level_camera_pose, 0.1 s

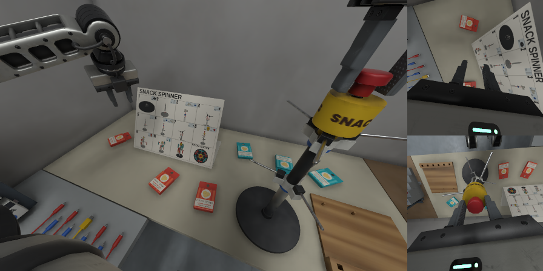R 211 61 178, 0 100 0, -98 0 18, 43. L -271 201 421, -27 91 32, 77 0 64, 36. Base. Head 20 40. Camera 504, 0 64 77, 100 0 0
R553515295500600500402500518043 L432550355473591532577500564036 B500500500 E500500

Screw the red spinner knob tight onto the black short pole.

R553515295500600500405500469043
